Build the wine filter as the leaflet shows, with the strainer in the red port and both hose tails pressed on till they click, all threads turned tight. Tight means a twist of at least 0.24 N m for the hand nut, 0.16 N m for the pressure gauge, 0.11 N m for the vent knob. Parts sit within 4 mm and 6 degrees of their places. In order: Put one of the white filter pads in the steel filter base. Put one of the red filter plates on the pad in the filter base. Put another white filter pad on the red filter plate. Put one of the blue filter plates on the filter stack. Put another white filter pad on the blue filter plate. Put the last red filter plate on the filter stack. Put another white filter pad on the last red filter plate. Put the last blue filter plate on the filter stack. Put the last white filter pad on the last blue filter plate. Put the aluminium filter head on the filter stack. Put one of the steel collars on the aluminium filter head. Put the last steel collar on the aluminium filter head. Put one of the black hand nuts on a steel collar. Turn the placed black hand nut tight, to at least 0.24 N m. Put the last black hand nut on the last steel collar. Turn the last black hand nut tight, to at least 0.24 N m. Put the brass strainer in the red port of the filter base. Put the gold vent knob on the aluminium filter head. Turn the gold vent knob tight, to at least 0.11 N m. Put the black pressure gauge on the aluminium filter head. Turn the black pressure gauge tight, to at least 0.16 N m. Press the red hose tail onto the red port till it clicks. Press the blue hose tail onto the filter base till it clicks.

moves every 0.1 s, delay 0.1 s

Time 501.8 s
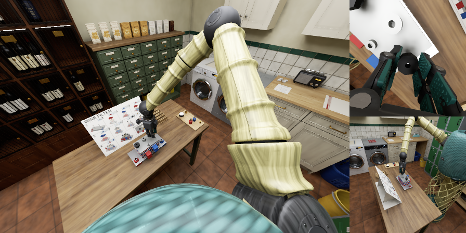C545 R464666375500600500531500595030e542517370

R499501500500548499500e482489491
R499501500500547499500
R499502500500551500500
R499502500500555500500
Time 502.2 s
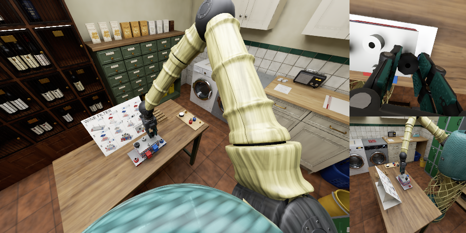C545 R463666375501600500587500549030e533511366

R499502500500557499500e464482480
R499502500500558499500
R499502500501558499500
R499502500501558499500
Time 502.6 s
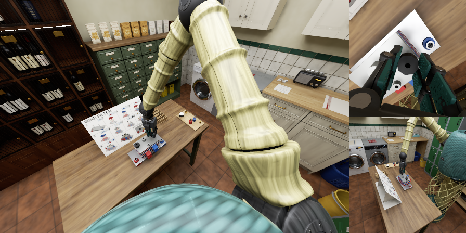C545 R464666376500600499594499467030e520504358

R499502500500558499500
R499502500500558499500
R500502500500558499500e465494478
R500502500500554499500
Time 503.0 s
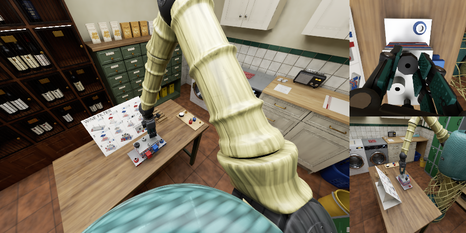C545 R463666376500600500536500407030e507500349

R499502500500534499500
R499502500500513499500
hold
hold
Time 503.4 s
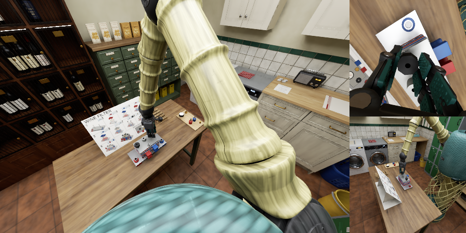C545 R463666376501600500495500400030e498498344

R500502500500499500513
hold
hold
R499500500
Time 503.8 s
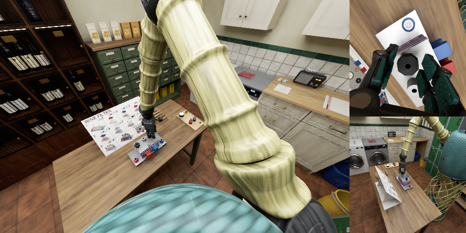C545 R464667375500600500495500400044e498499344

R499499499500496500500
R500498499500476500500
R501498500500455500500
R501499500500444500500
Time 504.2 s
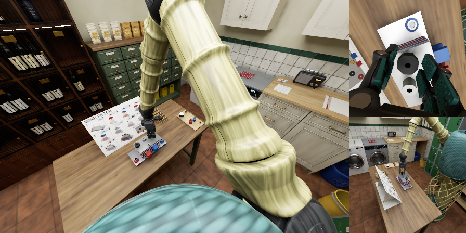C545 R464666376501600500519500402044e501499345

R500500500500442500500
R499500499499443500500e532510521
R499500499499443500500
R500500500500443501500
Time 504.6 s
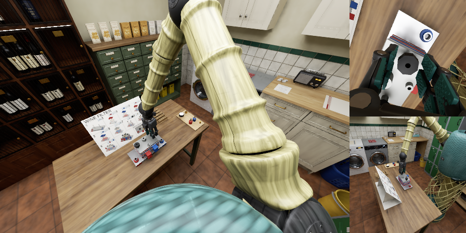C545 R464666375501600499587499451044e513501354

R500500501500443501500e534515521
R500500500500443500500
R499500499500444500500
R500500499499443500500e531521518
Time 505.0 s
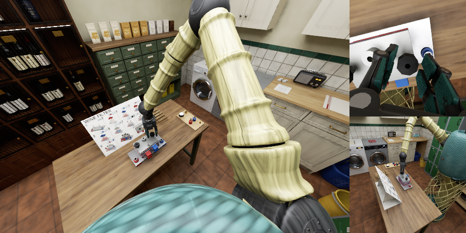C545 R463666375501600500594499533044e527508362

R500500500499443500500
R500500500500444500500
R500500500500445501500
R500500499500446500500e520517511
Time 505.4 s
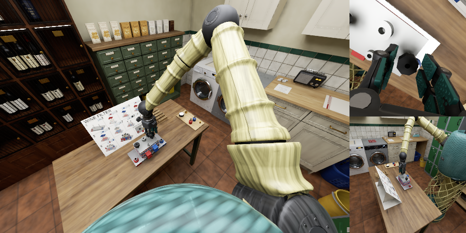C545 R463666375501600500538499592044e540517369

R500500500500446500500
R499501499499446500500e515515508
R500501499499447500500
R500500500500448500500
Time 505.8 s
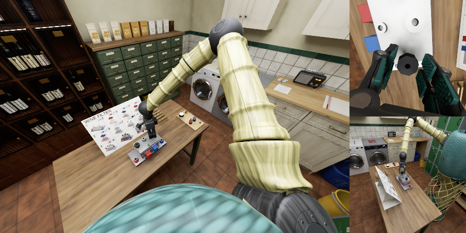C545 R463667375501600500459501591044e548524374

R500499500500448501500
R500500500500448500500
R500500500500448500500
R500500500500454500481
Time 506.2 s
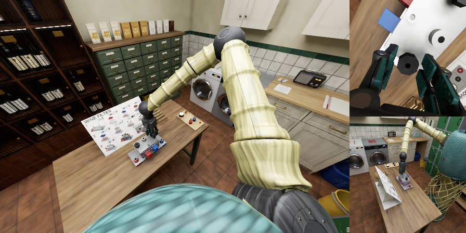C545 R463666375501600500407501537044e554530376

R499500499500474500500
R500500499500491500500
R500500500500499500500
R500500499500507500500e492490496
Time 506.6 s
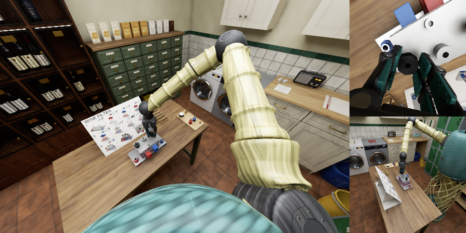C545 R464667375501600500400501504031e556533377

R500500499500527500500e485482493
R500500499500545500490
R499500499500552500500
R499500499500553500500
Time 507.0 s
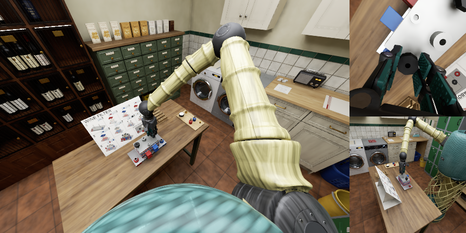C545 R464666376501600500412501548031e552528375

R500500499500553500500e484484493
R499500499500554500500
R499500499500554499500
R499500499500555499500
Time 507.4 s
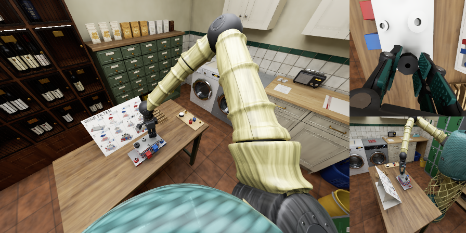C545 R464667375501600500473500596030e546522373

R499500500500556500500e476481488
R499500500500556500500
R499500500500556499500
R499500500500556499500
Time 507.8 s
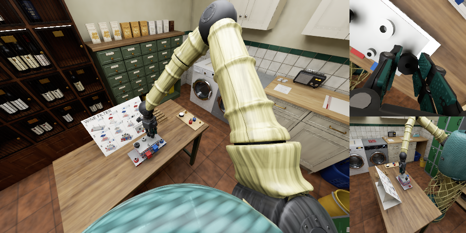C545 R464667376501600500553500585030e537514368

R499500500500555499500e467480481
R499500500501555499500
R499500500501556499500
R499500500500556499500
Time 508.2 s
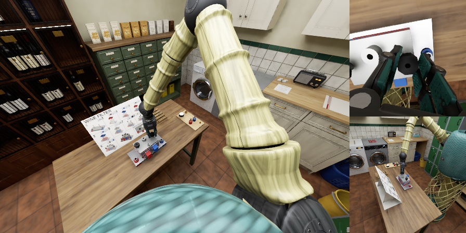C545 R464666376500600499598500518030e524506361

R499500500500556499500
R500500500501556499500e463488477
R500500500501555499500
R500500500500553499500e466493478
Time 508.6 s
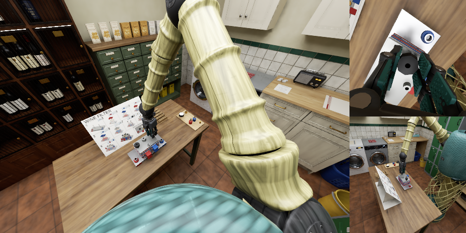C545 R464667375500600499579500439030e511501353

R500500500500534499500
R500500500500513499500
hold
R500500500500500499500
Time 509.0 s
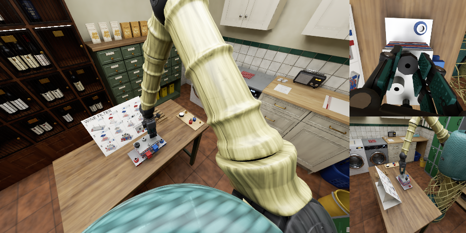C545 R464666375500600499548500412030e503499347

R500500500500500499513
hold
hold
hold
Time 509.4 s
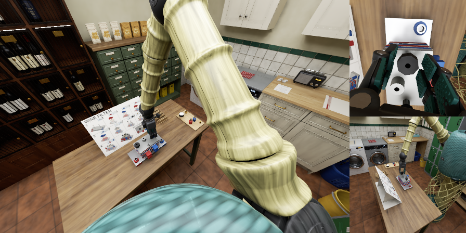C545 R464667375500600499548499412044e502499346

R500500500500497500500
R500500500500478500500
R500500500500456500500
R500500500500445500500
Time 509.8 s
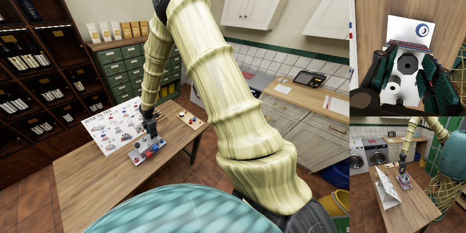C545 R464667376501600499566499425044e504499348

R500500500500443500500
R499500499500443500500
R499499499500443500500e534514521
R500500500499443500500e534516521
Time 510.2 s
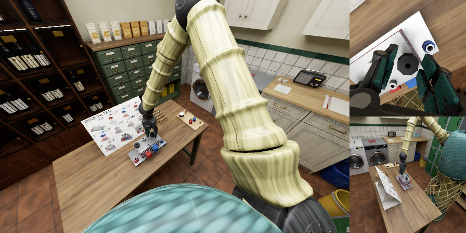C545 R463667375501600500600499501044e518504357

R500500500499443500500
R500500500500443501500
R500500499500443501500e531520517
R500500499500444500500
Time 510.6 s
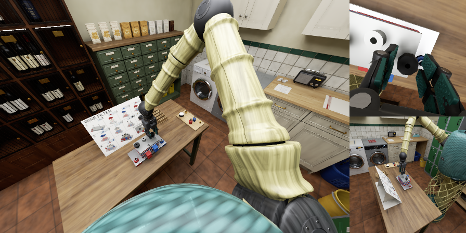C545 R464667375501600500565499576044e532511365

R499500500500445500500e524519513
R499500500499446500500
R500500500499446500500e519517510
R501500500500445500500
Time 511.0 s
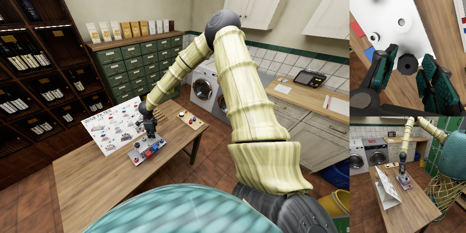C545 R463666375501600500489500599044e543519371

R500500499500445500500
R499500499500446500500
R500500500500447500500
R500500500500448500500
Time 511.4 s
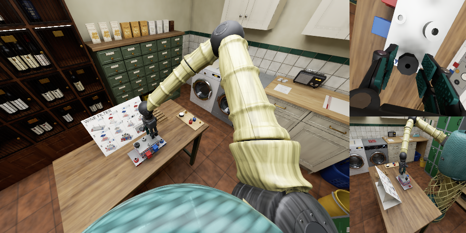C545 R463666375501600500420501560044e550526375

R500500499499449500500e510511504
R500500500499448500500
R499500500500447500500
R499500500500451501481
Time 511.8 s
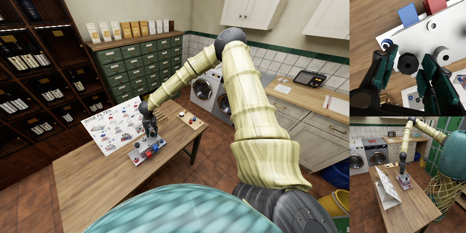C545 R464666376501600500401501487044e555531377

R500500500500470500500
R500500500500489500500
hold
R500500499500504500500e494492498
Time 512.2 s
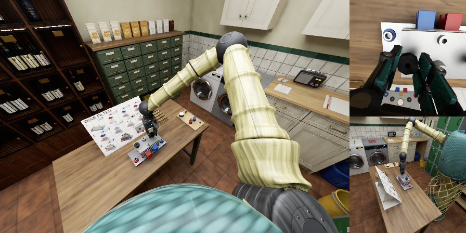C545 R463666376500600500413500451031e558535378

R500500499500522500500e480477492
R500500499500542500490
R500500499500552499500e482481492
R500500499500554499500
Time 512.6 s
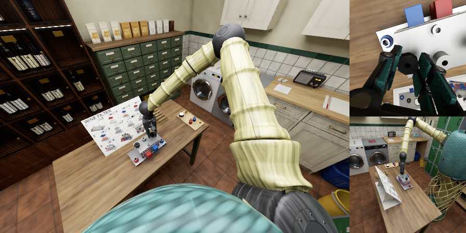C545 R464667376500600500400500490031e553528376

R500500499500554499500
R500500499500554499500
R500500499500551499500e480483491
R499500499500549499500
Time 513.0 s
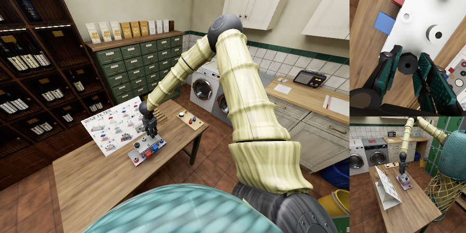C545 R464667376500600500424500565031e546522373

R499500499500548499500e485489493
R499500499500551499500
R499500499500555500500
R499500499500556499500
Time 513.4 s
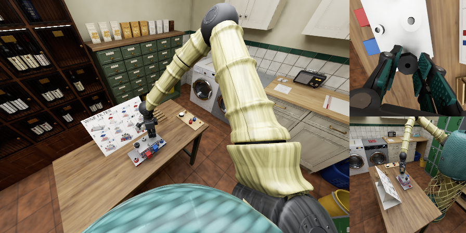C545 R463667375501600500488500599031e539516369

R499500499500556499500e472482485
R499500499500556500500
R499500500500556500500e467482481
R499500500500555500500
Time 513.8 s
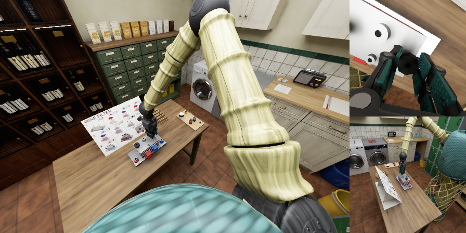C545 R464667375501600499566500575031e528509363

R499500500500556499500
R499500500500556499500e465487478
R499500500500556499500
R499500500501556499500
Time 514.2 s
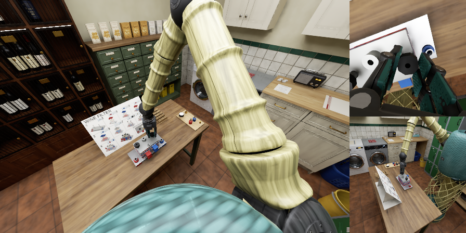C545 R464667375500600499600500502030e514502354

R500500500501547499500
R500500500501525499500
hold
hold
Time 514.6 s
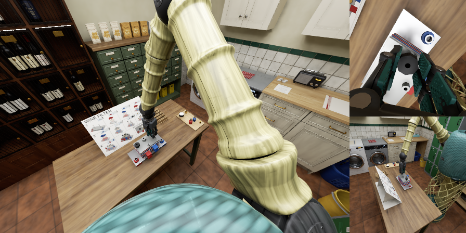C545 R464667375500600499587500450030e505499348

R500500500500500499513
hold
hold
hold
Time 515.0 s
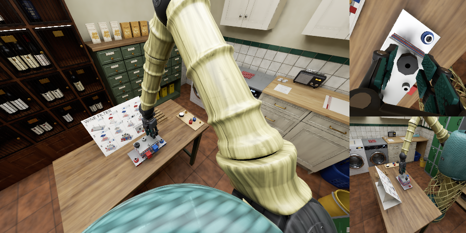C545 R464667375501600499587499450044e504499348

R500500500500498500500
R500500500500481500500
R500500500500458500500e521505514
R500500500500445500500
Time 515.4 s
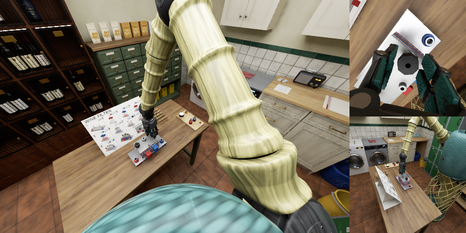C545 R464667375501600500595499468044e506500349

R500500500499443500500e532511521
R500500500499443500500
R500500500500443500500e534514521
R500500499500443501500e533516520
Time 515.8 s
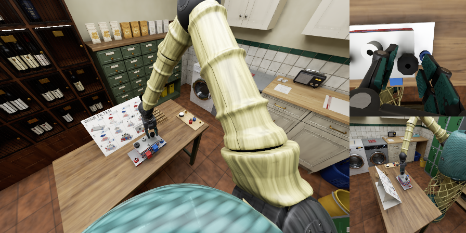C545 R464667375501600499586499551044e519504357

R500500499500443501500
R500500500500443500500e533520519
R500500500500443500500e529520517
R500500500499444500500
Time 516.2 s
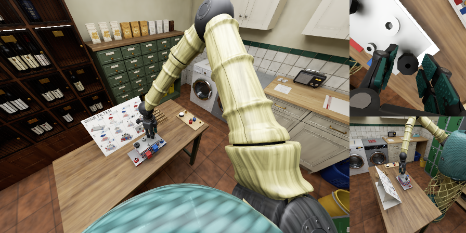C545 R463667375501600500518500598044e533512366

R500500500499445500500e524519513
R500500500500445500500
R499500499500445500500
R500500499500447500500
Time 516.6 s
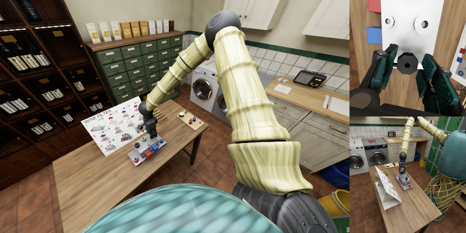C545 R464667375501600500439501580044e543520371

R500500500500447500500e515514507
R500500500500448500500
R500500499499448500500
R499500500499448500500e512513505
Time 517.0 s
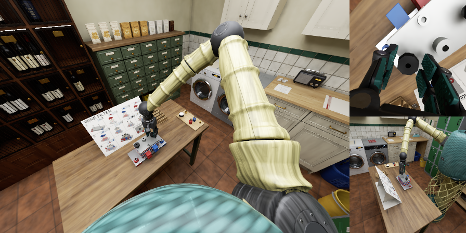C545 R464667375501600500401501513044e550527375

R500501500500448500500
R500500500500448500500
R500499500500448500500
R499500499500449501481
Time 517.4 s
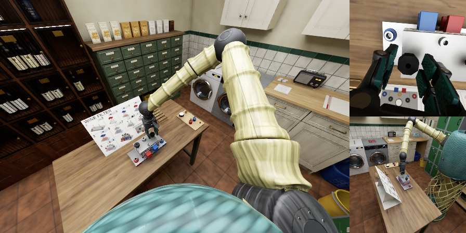C545 R464667375501600500420501440044e555532377

R500500500500465500500
R500500500500486500500
hold
R500500500500502500500e497496499
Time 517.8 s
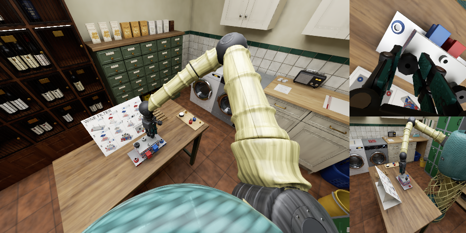C545 R464667375500600500451500413031e558535378

R500500500500518500500e487485495
R500500500500539500490
R500500500500551500500
R500500500500553500500e487487495
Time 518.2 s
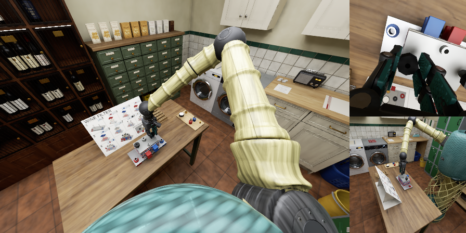C545 R464667376500600500422500437031e555531377

R500500500500553500500
R500500500500553500500
R500500500500554500500e485486493
R500500500500553500500
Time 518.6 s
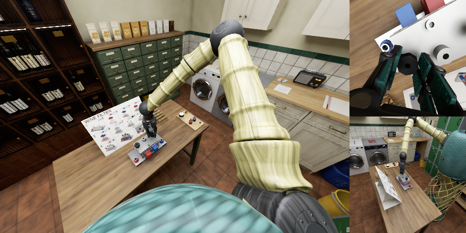C545 R464667375500600500401500511031e550526375

R500500500500554499500
R500500500500555499500e479483490
R500501500500556499500
R500501500500556499500e474481487
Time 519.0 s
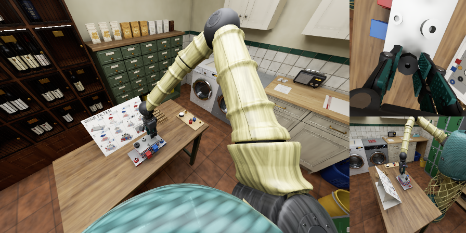C545 R463667375501600500440500580031e542519371

R500501500500556499500
R500501500500556499500e470481484
R500501500500555499500
R500501499500555499500e466483481
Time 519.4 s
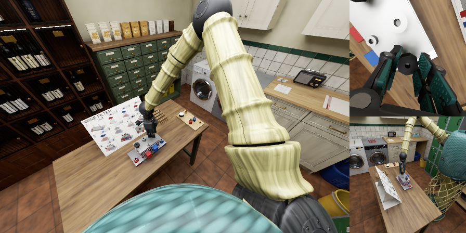C545 R464667376500600500519500598031e531510365

R500501499500556499500
R500501499500556499500e465486479
R500501500500556499500
R500501500500556499500e467490480
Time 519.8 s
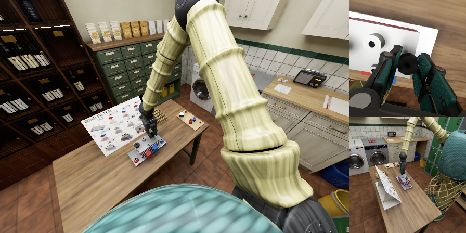C545 R464667376500600500585500552031e517503356

R500501500500545499500
R500501500500523499500
hold
hold
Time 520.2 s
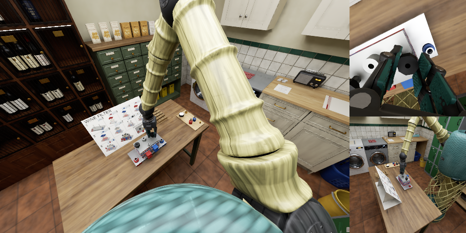C545 R464667376500600500600500503031e508500351

R500501500500499499513
hold
hold
R499499499500500500500
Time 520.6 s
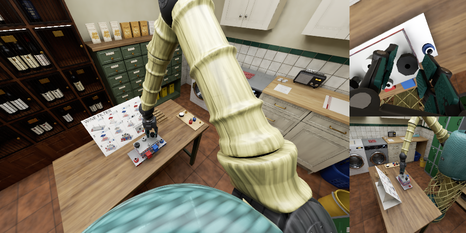C545 R464667376501600500600499503044e507500350

R499499499500497500500
R500499499500478500500e511503507
R500500500499456500500e524507516
R501500500499444500500
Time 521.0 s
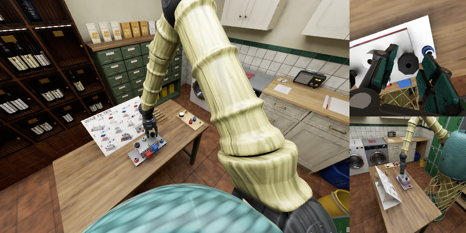C545 R464667375501600500597499525044e509501352

R501500501500441500500e534513522
R500500500500441501500e534516521
R499500499500442501500
R500500500500443500500e534519520
